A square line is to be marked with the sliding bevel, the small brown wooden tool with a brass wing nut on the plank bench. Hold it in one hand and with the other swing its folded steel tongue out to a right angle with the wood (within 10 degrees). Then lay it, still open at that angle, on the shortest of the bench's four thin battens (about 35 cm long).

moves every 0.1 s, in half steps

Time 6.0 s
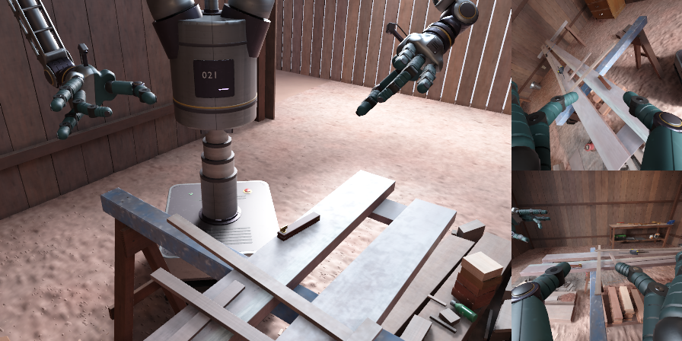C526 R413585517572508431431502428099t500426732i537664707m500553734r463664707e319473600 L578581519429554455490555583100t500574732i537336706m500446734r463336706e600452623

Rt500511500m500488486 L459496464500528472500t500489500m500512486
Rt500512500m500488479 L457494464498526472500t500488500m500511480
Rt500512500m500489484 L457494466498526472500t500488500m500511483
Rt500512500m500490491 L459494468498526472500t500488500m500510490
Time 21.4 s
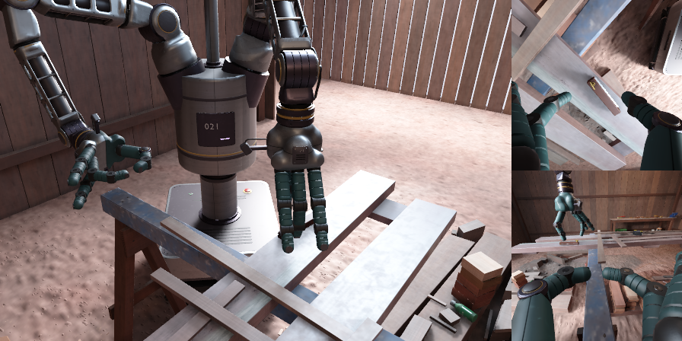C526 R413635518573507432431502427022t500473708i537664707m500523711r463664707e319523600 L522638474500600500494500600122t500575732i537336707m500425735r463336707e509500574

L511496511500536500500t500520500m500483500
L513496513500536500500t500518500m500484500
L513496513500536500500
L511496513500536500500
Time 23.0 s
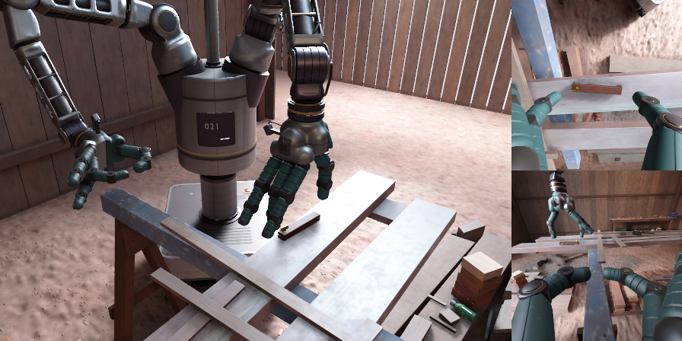C526 R413635518573508432431502427022t500473708i537664707m500523711r463664707e319523600 L528637480500600500569500572166t500598732i537336707m500404735r463336707e521494578

hold
hold
L502516502500502500500
L502534502500504500500
L502546502500504500500
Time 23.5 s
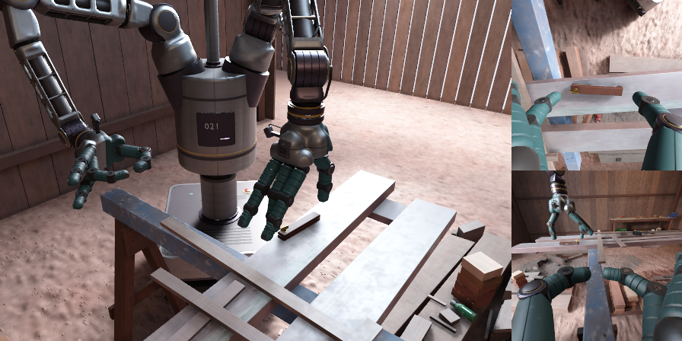C526 R413635518572508432431502427022t500473708i537664707m500523711r463664707e319523600 L528640480500600500570500571166t500598732i537336707m500404735r463336707e521496577

L502540500
L502532502
L500528504
L500516502
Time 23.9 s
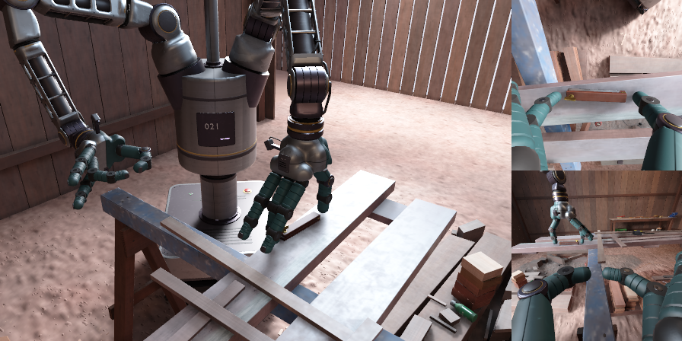C526 R413635518572508432431502427022t500473708i537664707m500523711r463664707e319523600 L528648480500600500571500571166t500598732i537336707m500404735r463336707e522500574

hold
L502502502500502500500
hold
Lt500500501
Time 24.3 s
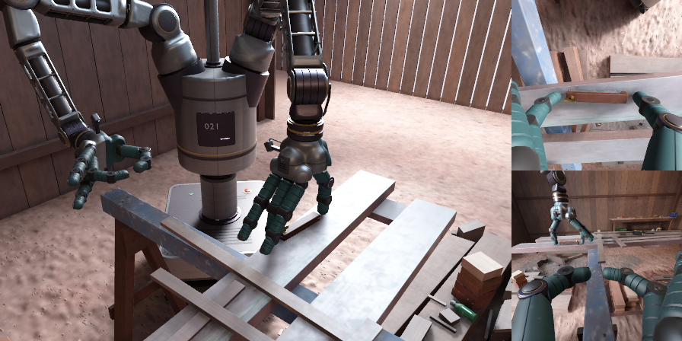C526 R413635518573508432431502427022t500473708i537664707m500523711r463664707e319523600 L528649480500600500571500570167t500599731i537336707m500404735r463336707e522500574

hold
hold
Lt500494500m500505500
Lt500488500m500511500
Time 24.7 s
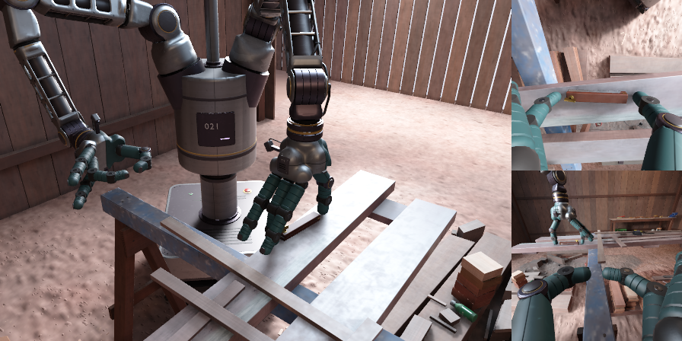C526 R413635518573508432431502427022t500473708i537664707m500523711r463664707e319523600 L528649480500600500571500570165t500598732i537336707m500405734r463336707e522501574

Lm500512500
Lt500490500m500513500
Lt500493500m500513500
Lt500493500m500514500
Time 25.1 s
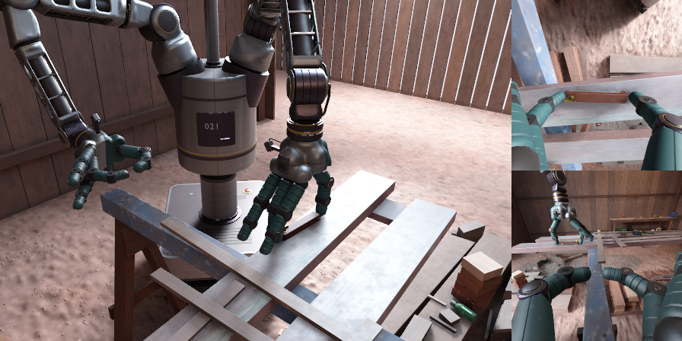C526 R413635518573508432431502427022t500473708i537664707m500523711r463664707e319523600 L528649480500600500571500570143t500589732i537336707m500418734r463336707e522501574

Lt500492500m500513501
Lt500491500m500502501
Lt500498501m500508501r500501501
Lt500488502i500505504m500525500r500507506
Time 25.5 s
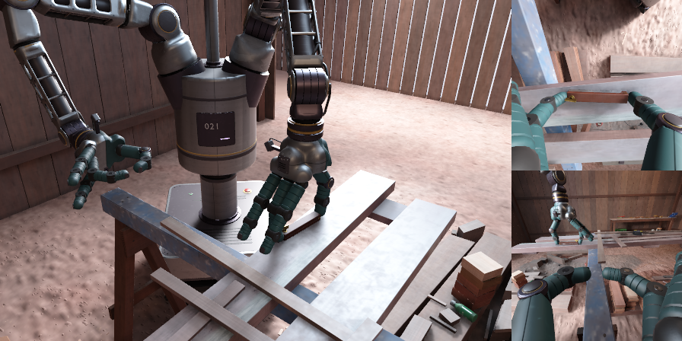C526 R413635518573508432431502427022t500473708i537664707m500523711r463664707e319523600 L528648480500600499571501570136t500586732i537336707m500422734r463337707e522500574

Lt500478501i500510508m500542496r500510508
Lt500473500i500510508m500546494r500510508
Lt500469499i500510508m500547493r500510508
Li500510507r500510507
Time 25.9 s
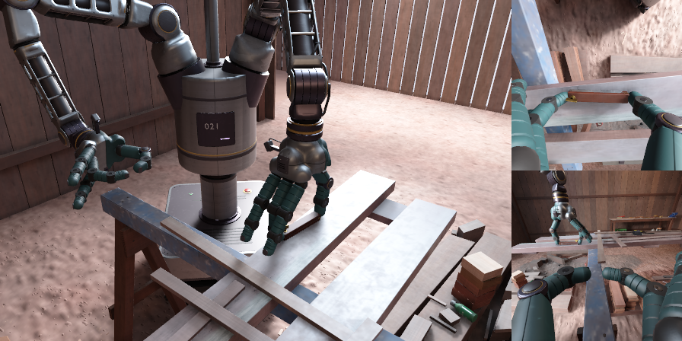C526 R413635518573508432431502427022t500473708i537664707m500523711r463664707e319523600 L528648480500600499571501570133t500585732i537349717m500424734r463349718e522500574

Li500511507r500511507
Li500511507r500511507
Li500511507m500548494r500511506
R508492503502500498500 L504498504i500511506r500511506
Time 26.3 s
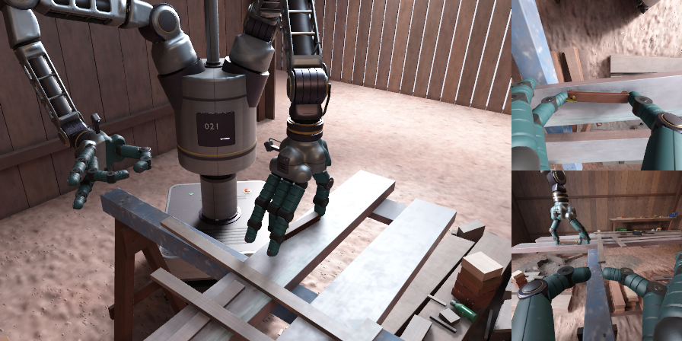C526 R413635518573508432431503427022t500473708i537664707m500523711r463664707e319523600 L528648480500600499571501570133t500585732i537363726m500424734r463364726e522500574

R536466501513502493500 L504472504i500511506r500511506e492496501
R568438502525504486500 L504442504i500509504r500510505
R590418502534504483500 L506420505498498504500i500508503
R592416504534504483500 L509418511495494510500
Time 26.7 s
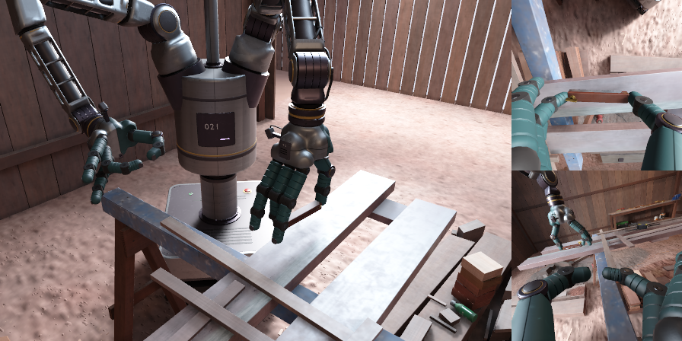C526 R426624517572512431431523432022t500473708i537664707m500523711r463664707e324513599 L529638480498600498571502571133t500585732i537375731m500424734r463374732e522495577

R592422502534504483500 L515428515493492515500
R592428502534504483500 L517432516490490521500
R590436502534504481500 L520438520488488527500
R590444500532502481500 L522440524487484533500
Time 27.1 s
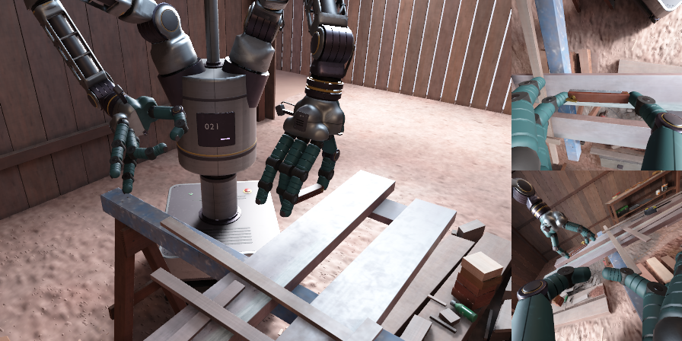C526 R444611517571520433433547443022t500473708i537664707m500524711r463664707e334496600 L531626483484598490564518575133t500586732i537376732m500425734r463375732e533484587

R590458502532502483500e539468487 L524442526485484535500
R588466500532504483500 L524442526485484535500
R588470502532504483500 L524442526485484535500
R588472500532504481500 L522442526485484535500
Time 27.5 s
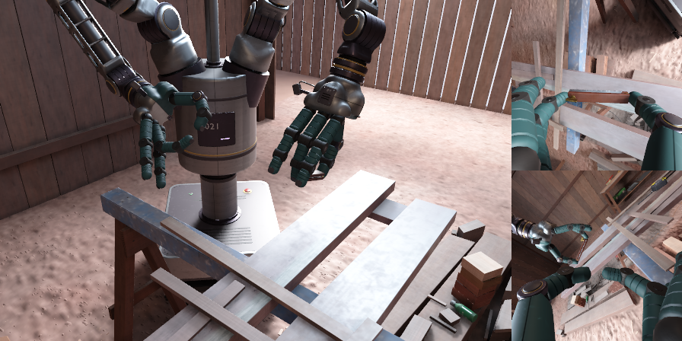C526 R462605517572526436439567459022t500473708i537664707m500524711r463664707e342489597 L534614488465591476549539578133t500586732i537376732m500425734r463375732e551476600

R588474500532504481500e536492477 L522442524485486535500
R586474501532504483500e534494479 L522442526485486535500
R584474501532504483500e536494477 L522444526485486535500
R586472501532504483500e536494475 L520444526485484535500
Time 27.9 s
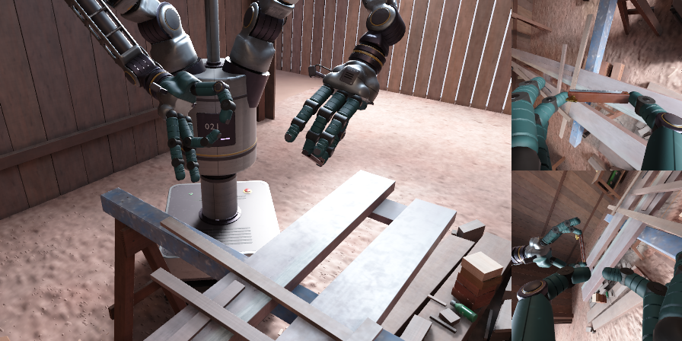C526 R480600517574531440448583479022t500473708i537664707m500524711r463664707e350486594 L538603492450578462530557577133t500586732i537376732m500425734r463375732e566472615

R586476499534504483500e536500473 L520444526485484535500
R586476499534504483500e534504473 L518448524485486533500
R586474499532504481500e535508471 L513464517490492523500
R584474499532506483500e537508471
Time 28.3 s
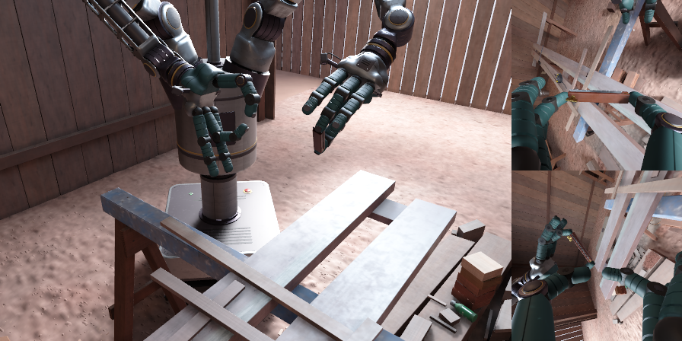C526 R498596517576535446459591501022t500473708i537664707m500524711r463664707e357486589 L541594495441564451512567573133t500586732i537376732m500425734r463375732e576471626

R581480495529504484500e551500470 L496494500
R579482491525504484500e567492470
R574492484519502488500e573496466
R570504480513502493500e575502464
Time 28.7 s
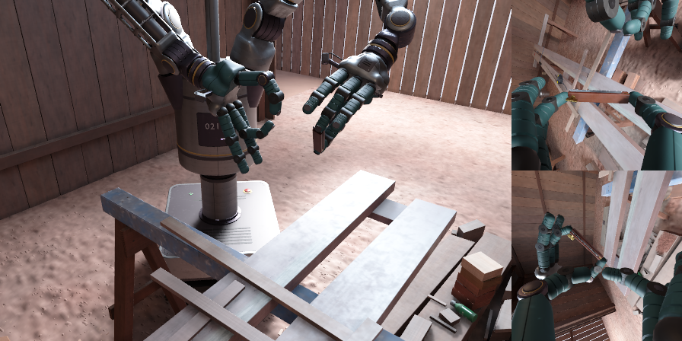C526 R515594514579536450469593519022t500473708i537664707m500524711r463664707e368485583 L541595495440564452512567573133t500586732i537376732m500425734r463375732e577472626

R563514471506502497500e578508463 L498496502
R559522467e574520460
R557524463e566530458
R553524464e565526464
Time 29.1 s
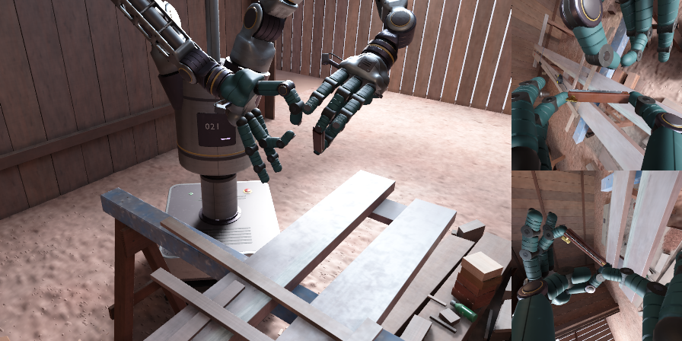C526 R528599507579536451471593521022t500473708i537664707m500524711r463664707e382488576 L541595495440564452512567573133t500586732i537376732m500425734r463375732e577472626

R532514477e550512478
R511506493e527504492
hold
R494496501
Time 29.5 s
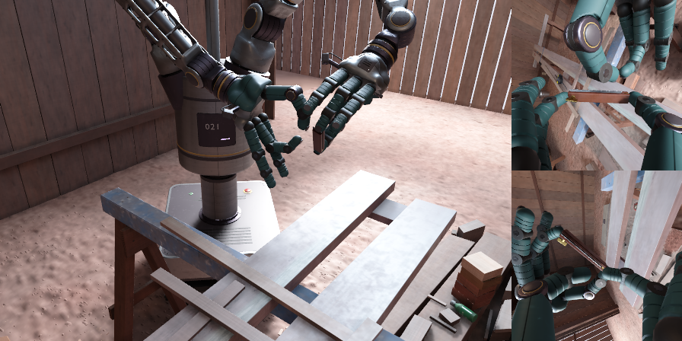C526 R531600505579536451470593520022t500473708i537664707m500524711r463664707e387490573 L541595495440564452512567573133t500586732i537376732m500425734r463375732e576472626

R496496500
L498496502
hold
R494496501 L494494501
